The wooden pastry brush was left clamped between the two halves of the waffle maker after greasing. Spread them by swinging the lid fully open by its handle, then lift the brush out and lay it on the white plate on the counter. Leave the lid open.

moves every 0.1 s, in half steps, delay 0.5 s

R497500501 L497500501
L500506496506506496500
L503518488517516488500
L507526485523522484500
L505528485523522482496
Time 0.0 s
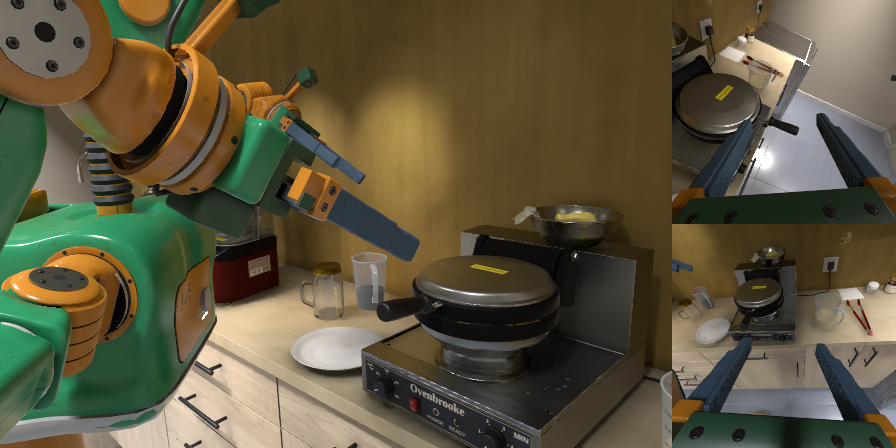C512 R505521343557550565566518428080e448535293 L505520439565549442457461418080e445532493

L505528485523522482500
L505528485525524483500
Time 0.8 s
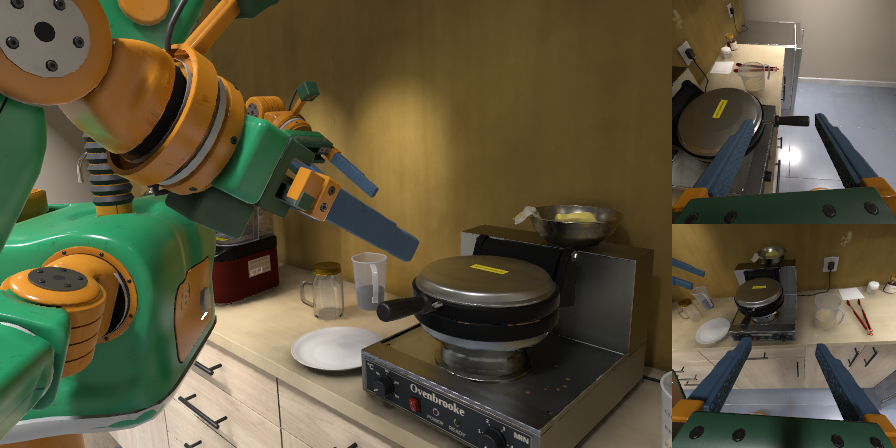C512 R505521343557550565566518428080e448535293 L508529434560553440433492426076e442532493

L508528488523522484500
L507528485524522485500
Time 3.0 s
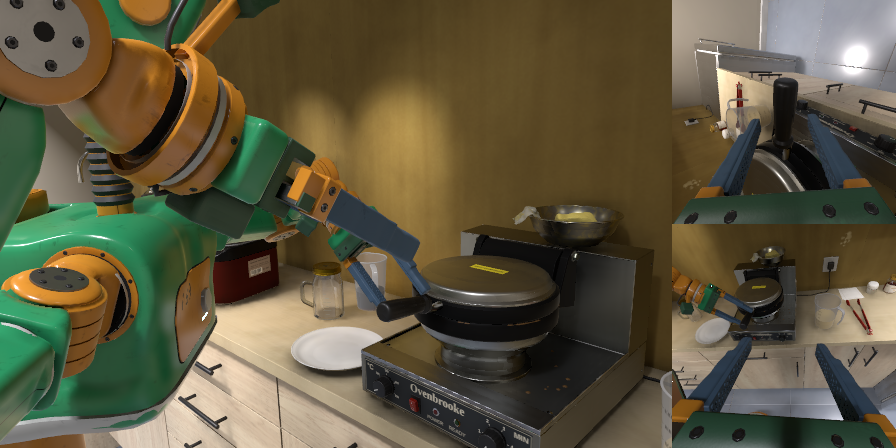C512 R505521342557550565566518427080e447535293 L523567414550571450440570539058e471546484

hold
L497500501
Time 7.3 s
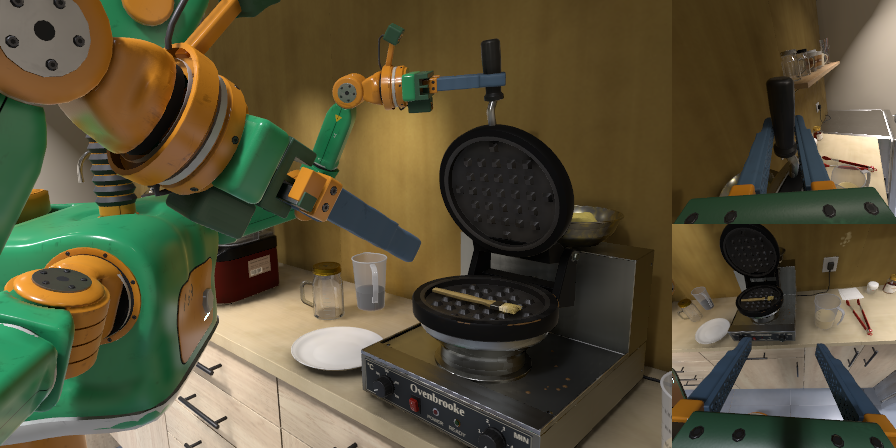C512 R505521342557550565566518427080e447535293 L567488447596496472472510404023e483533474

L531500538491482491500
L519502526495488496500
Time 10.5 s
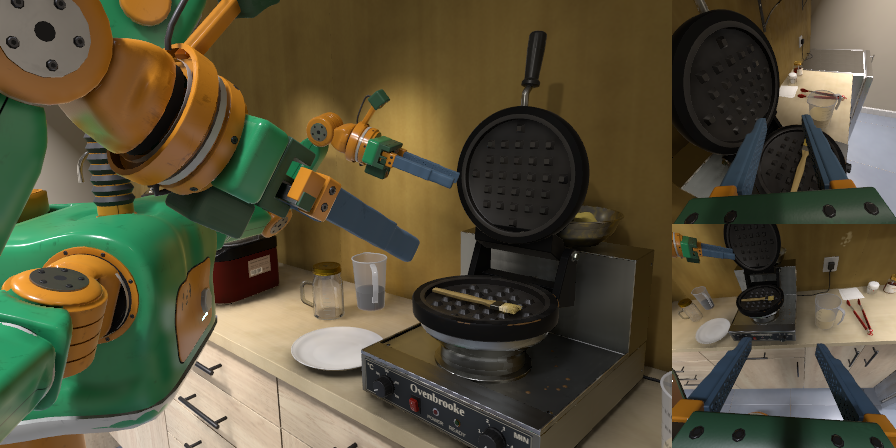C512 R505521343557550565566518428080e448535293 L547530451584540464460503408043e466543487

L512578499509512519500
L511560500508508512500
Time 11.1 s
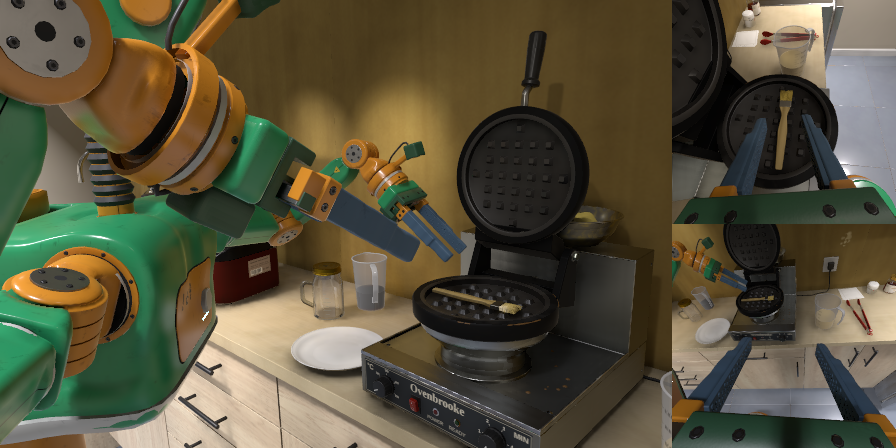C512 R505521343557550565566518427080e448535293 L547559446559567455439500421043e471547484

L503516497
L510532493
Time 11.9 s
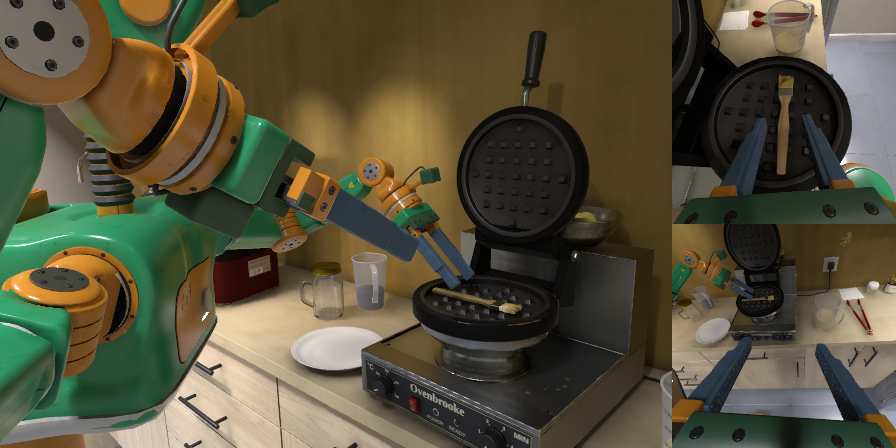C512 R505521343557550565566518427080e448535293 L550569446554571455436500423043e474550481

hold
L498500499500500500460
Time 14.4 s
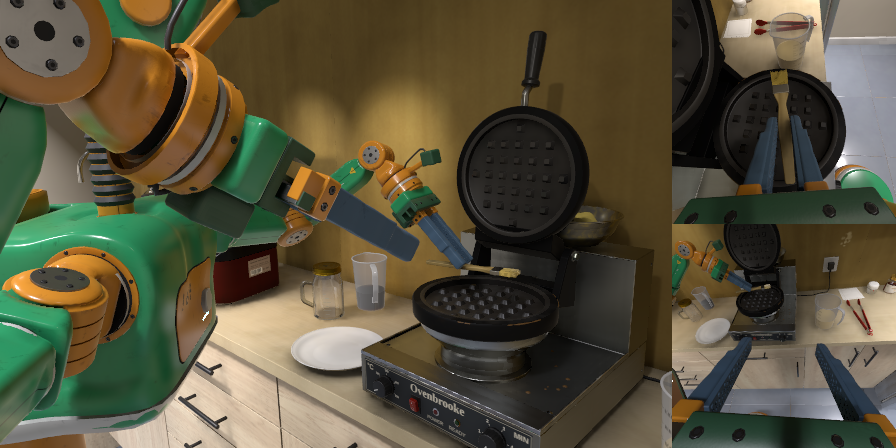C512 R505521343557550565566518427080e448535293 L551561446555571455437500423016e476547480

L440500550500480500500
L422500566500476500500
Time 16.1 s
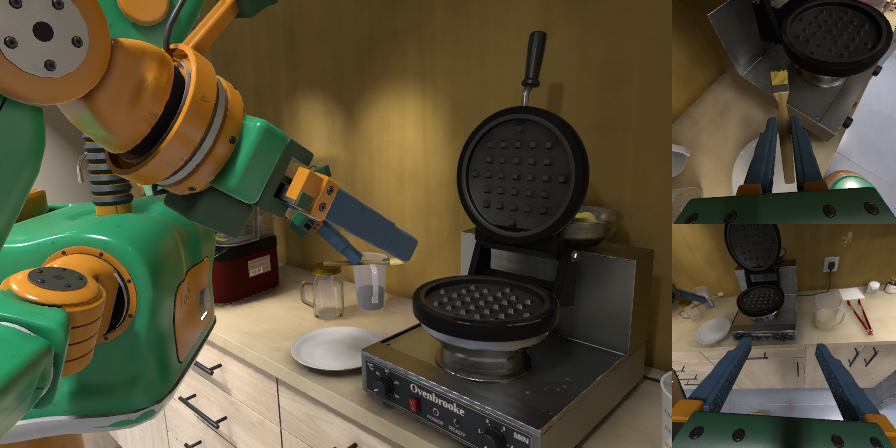C512 R504521343557550565567518428080e448535293 L507569484571569490487500401016e415518482

L485590515500480500500
L483592514500480500500
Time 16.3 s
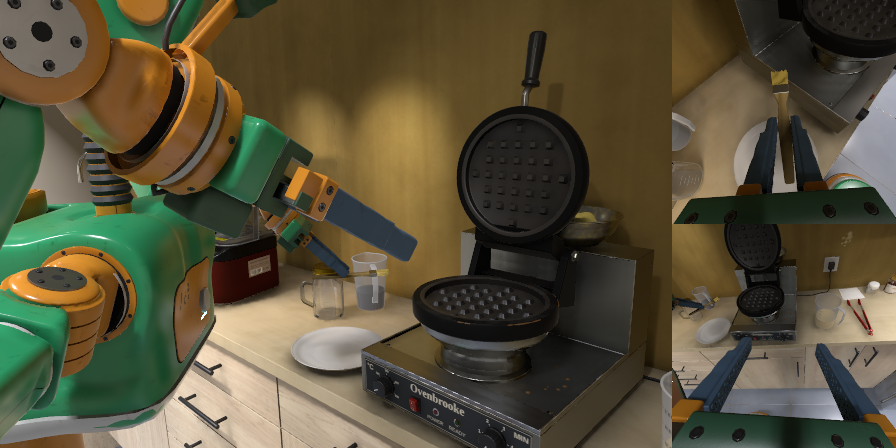C512 R504521343557550565567518428080e448535293 L502578489572570498499499400016e413517480

L484580510501484503500
L489564506501490503500
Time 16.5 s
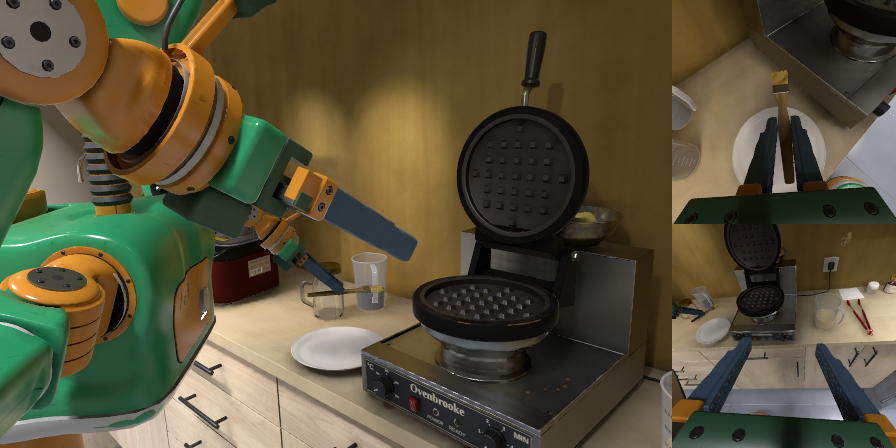C512 R504521343557550565566518427080e448535293 L499587492571570505507499400016e420511481

L494548499
L496536498
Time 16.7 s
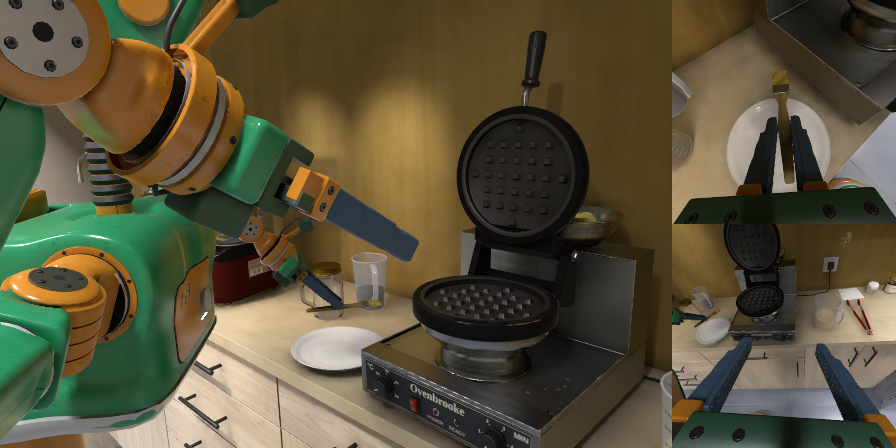C512 R505521343557550565566518427080e448535293 L498596492571570509513499401016e432509484

L498526499
L498518499
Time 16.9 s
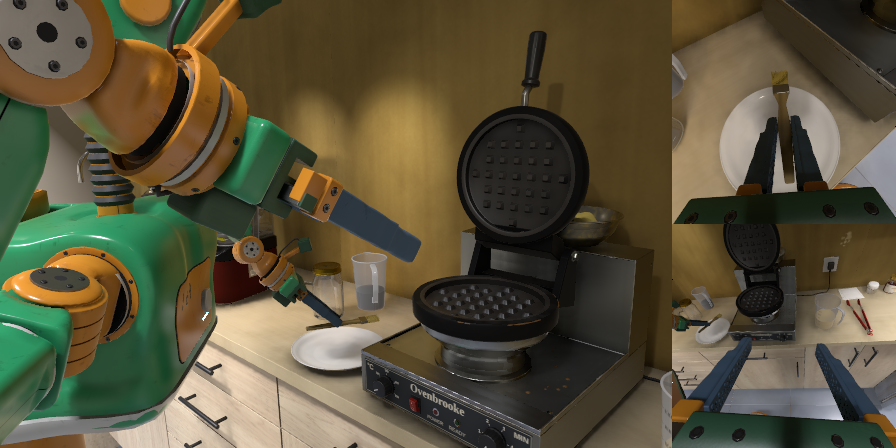C512 R505521343557550565566518428080e448535293 L497605494570570514520499402016e437516488

hold
hold
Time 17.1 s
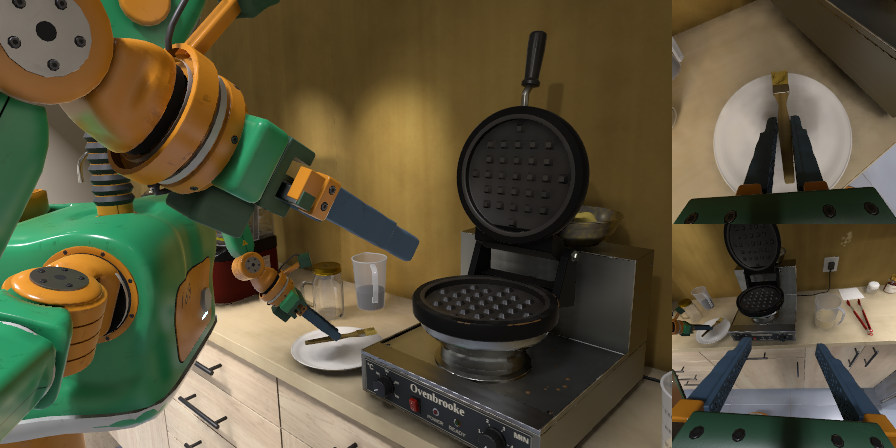C512 R505521343557550565566518428080e448535293 L496614495569570517525500403016e441525491

hold
L498506499499500502522
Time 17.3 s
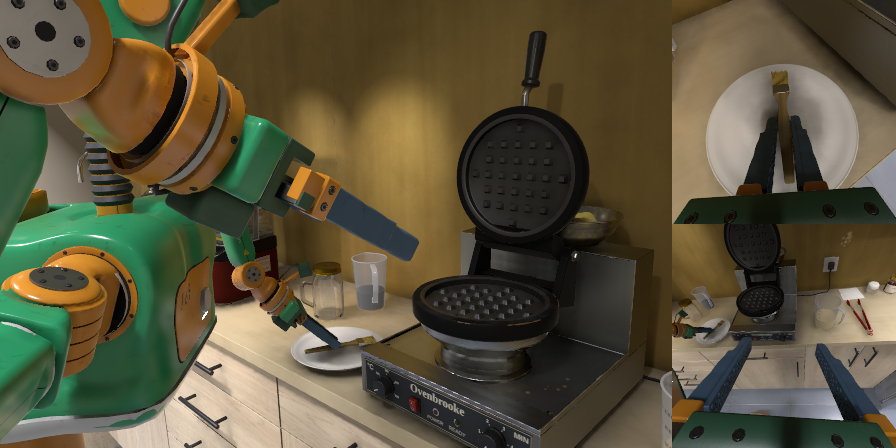C512 R505521343557550565566518428080e448535293 L496617495569571517525500403016e441526492

hold
hold
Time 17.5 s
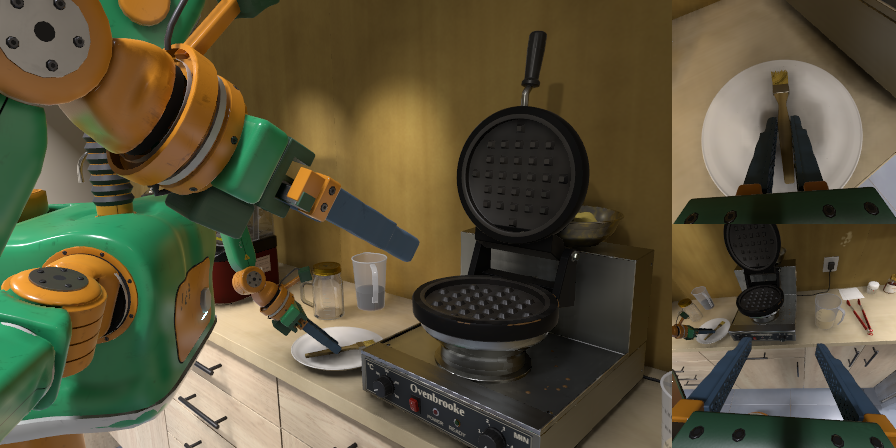C512 R505521343557550565566518428080e448535293 L496618495569570518525500403016e441528492

hold
L496490498
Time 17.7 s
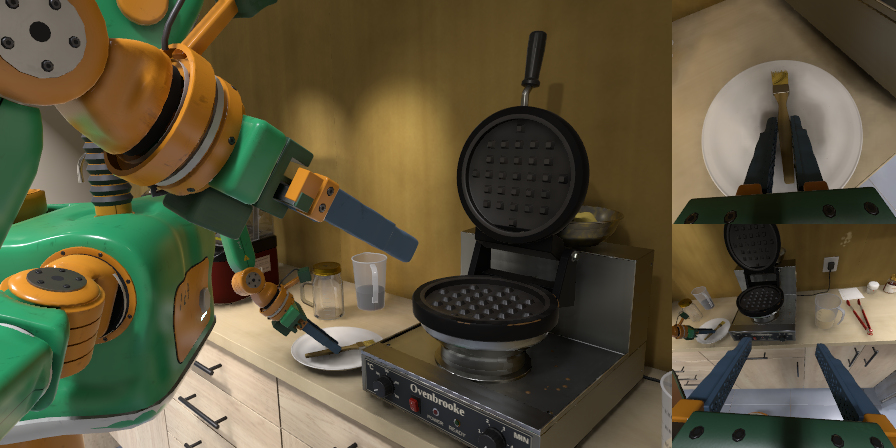C512 R505521342557550565566518428080e448535293 L496618495569570518525500403016e441528492

L495470498
L491448496
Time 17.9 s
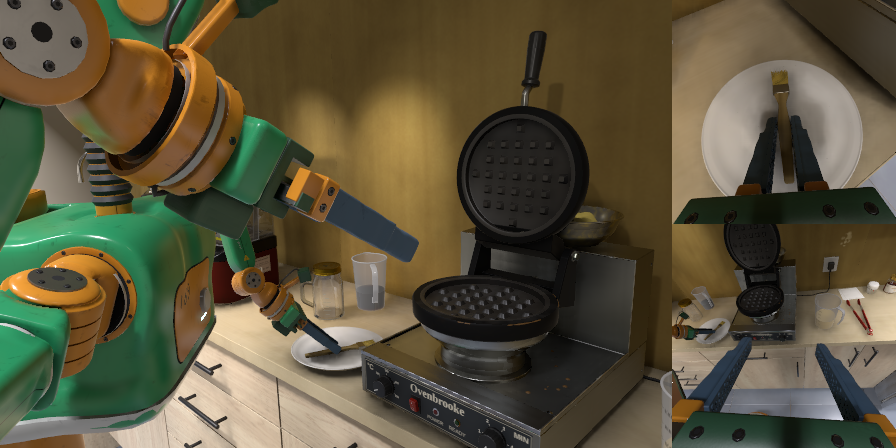C512 R505521342557550565566518428080e448535293 L495619495569570518525500403026e441528492

L488430497
L488418497500500500500
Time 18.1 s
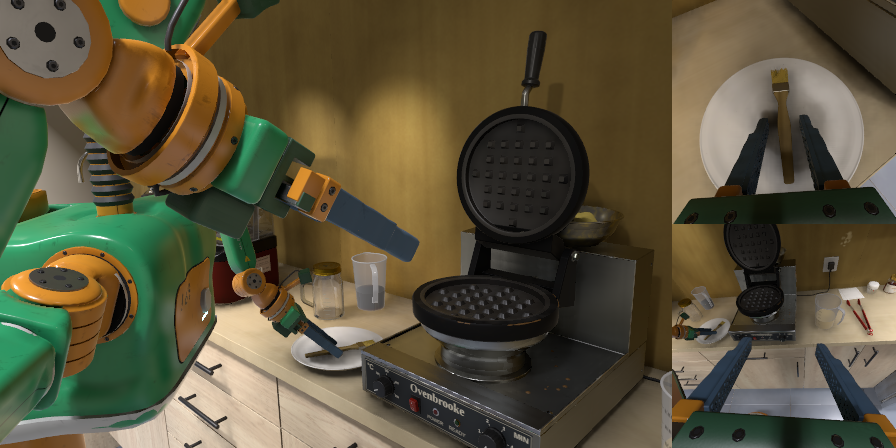C512 R505521343557550565566518427080e448535293 L496619495569570518525500403038e442529492

L488414497
L488416497
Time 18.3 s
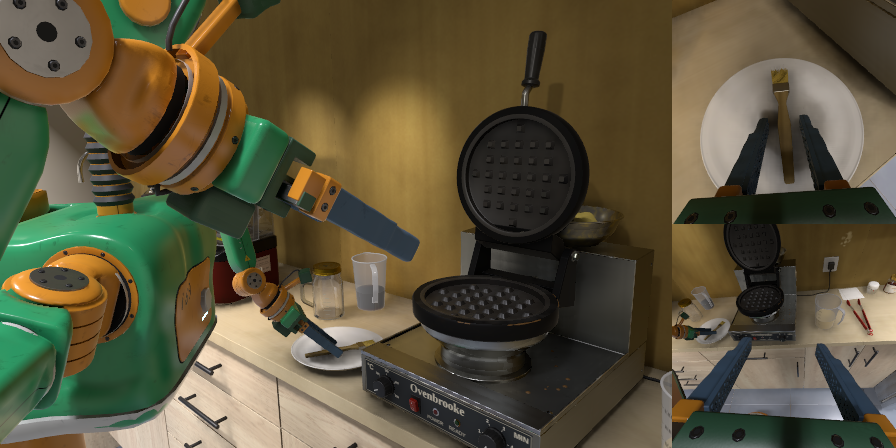C512 R505521343557550565566518427080e448535293 L495619495569571518525500403038e441528492

L488422497
L490438498
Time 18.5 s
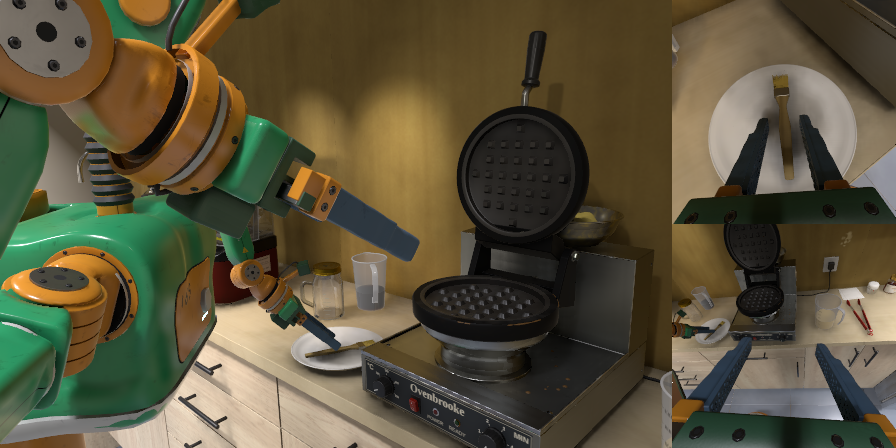C512 R505521343557550565566518427080e448535293 L495613495568571518525500403038e440522491

L494468499
hold
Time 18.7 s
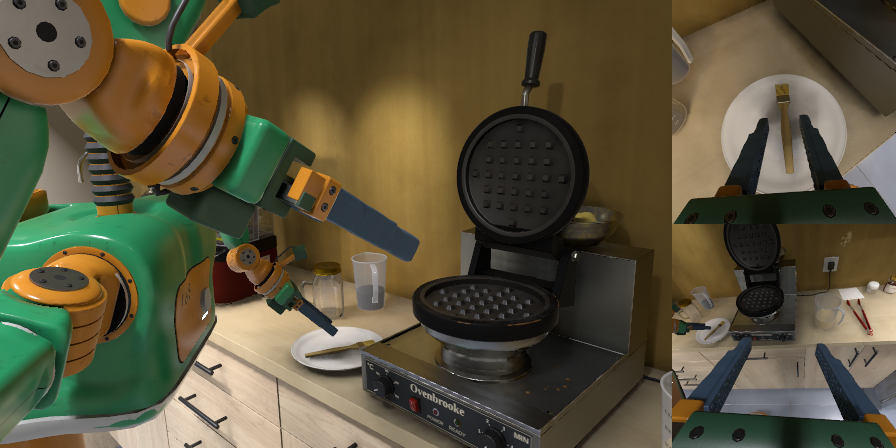C512 R505521343557550565566518427080e448535293 L493605495568571518525500403038e438514487

L501500503
hold
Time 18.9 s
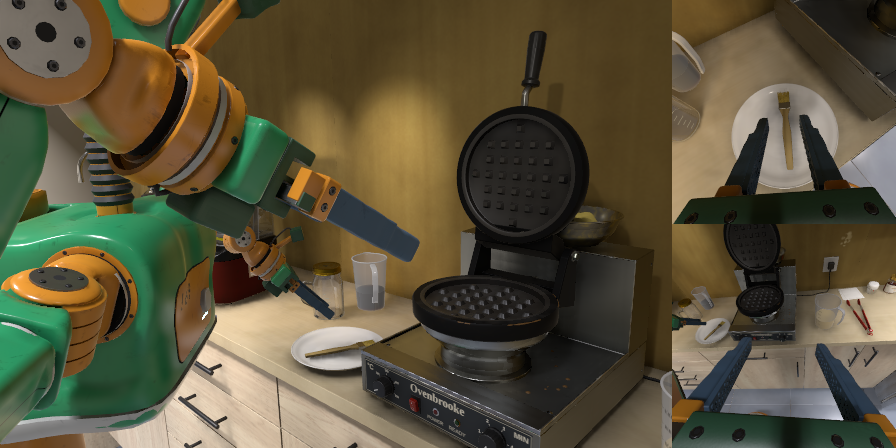C512 R505521343557550565566518427080e448535293 L492595494568571518525500403038e434505482

hold
hold
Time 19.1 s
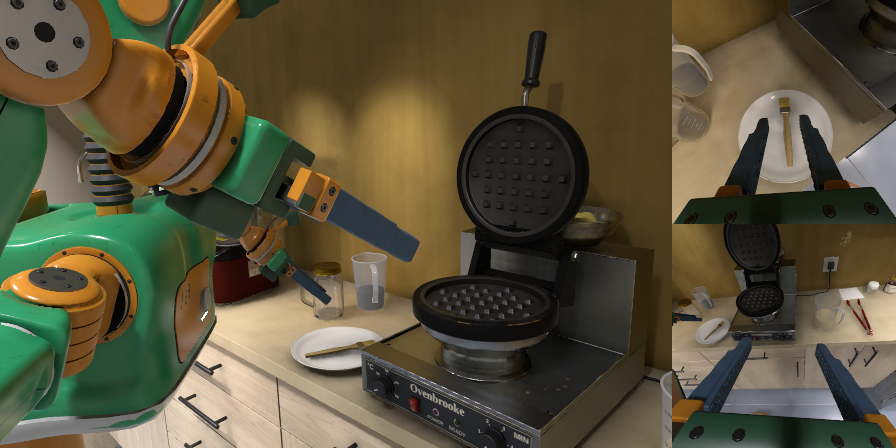C512 R505521343557550565566518427080e448535293 L491588494568571518525500403038e428501476

hold
hold
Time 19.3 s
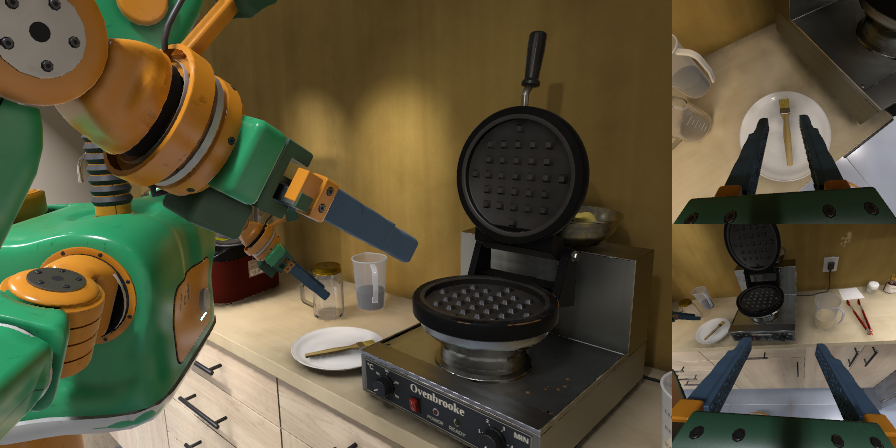C512 R504521342557550565566518428080e448535293 L491587494569571518525500403038e427501476

hold
hold
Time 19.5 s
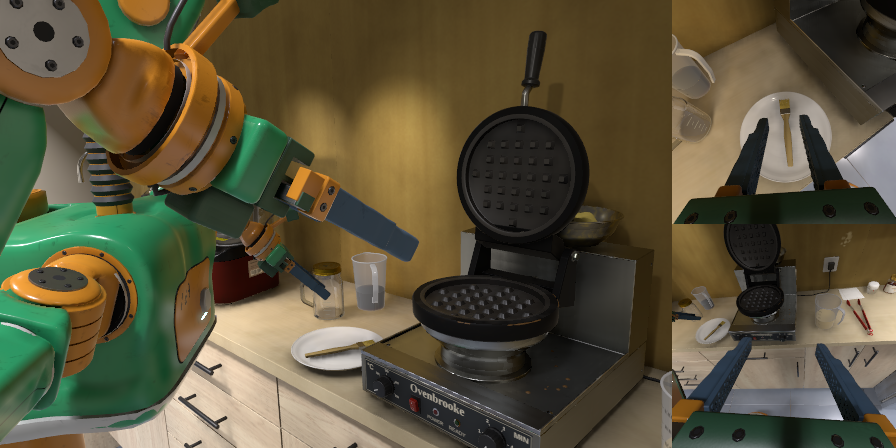C512 R505521343557550565566518428080e448535293 L491587494569571517525500403038e427501476

hold
hold
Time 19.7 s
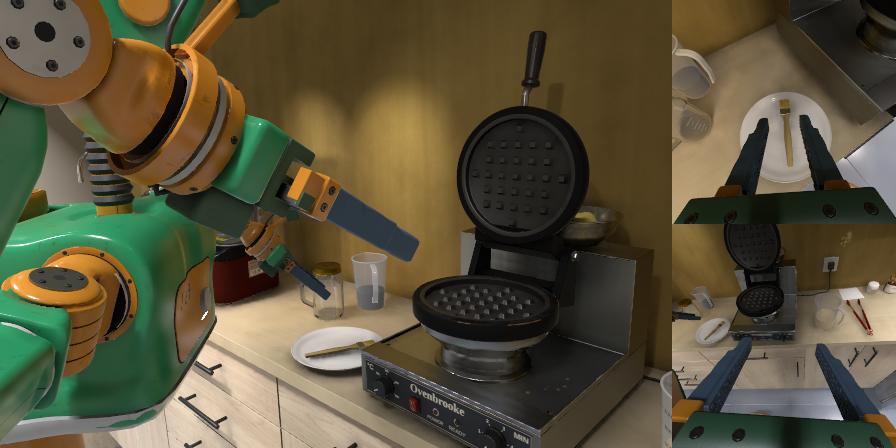C512 R505521343557550565566518428080e448535293 L491587494569571517525500403038e427501476

hold
hold
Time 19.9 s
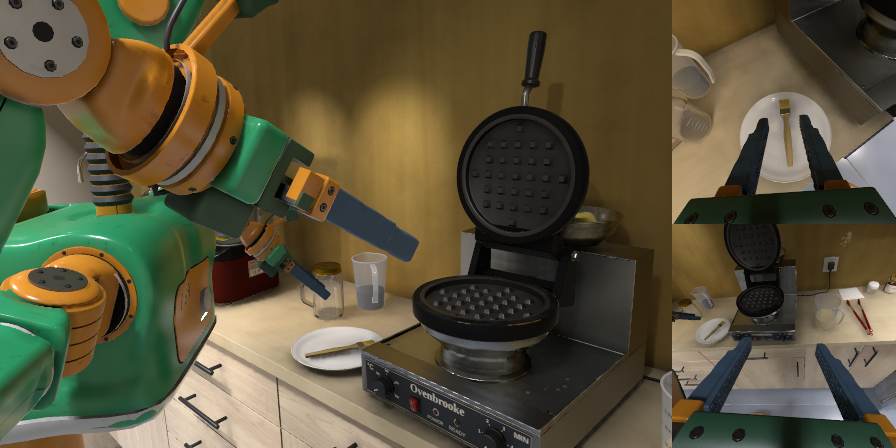C512 R505521343557550565566518428080e448535293 L491587494569571517525500403038e427501476

hold
hold
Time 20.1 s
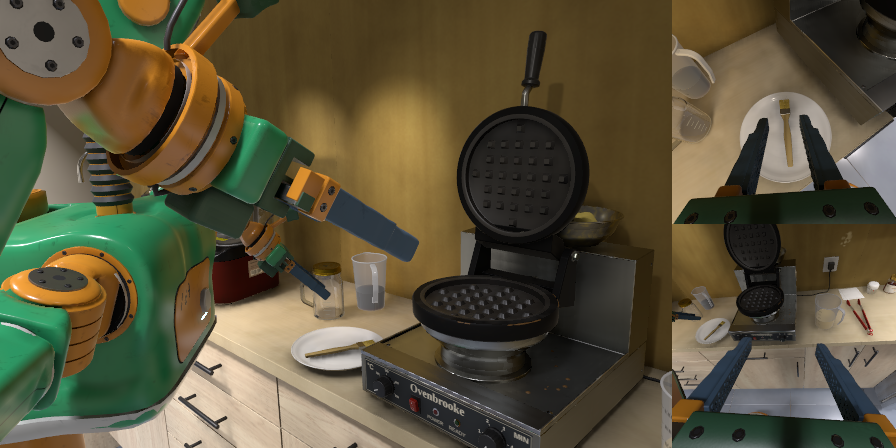C512 R505521343557550565566518428080e448535293 L491587494569571517525500403038e427501476

hold
hold
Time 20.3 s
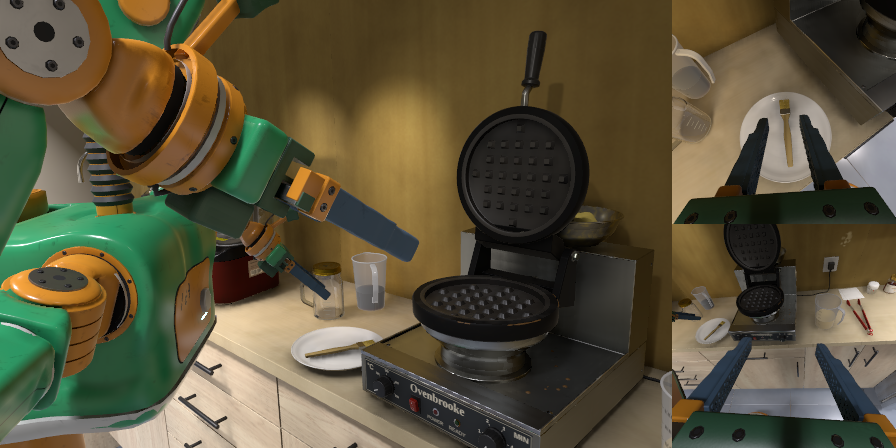C512 R505521343557550565566518428080e448535293 L491587494569571517525500403038e427501476

hold
hold
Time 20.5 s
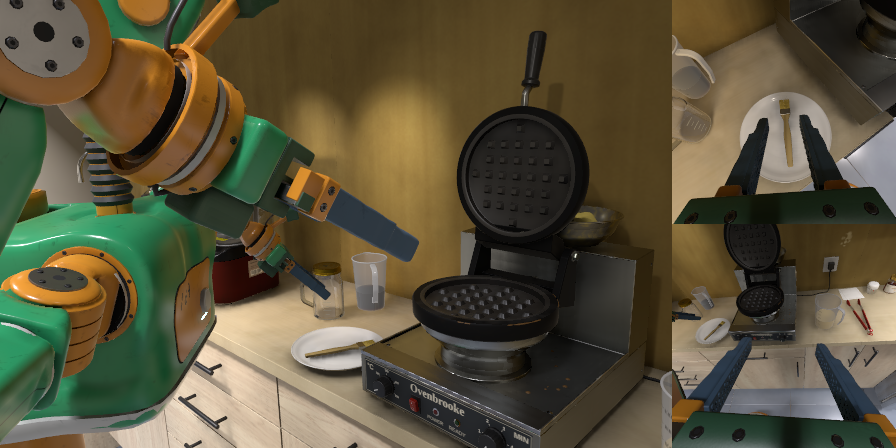C512 R505521343557550565566518428080e448535293 L491587494569571517525500403038e427501476

done
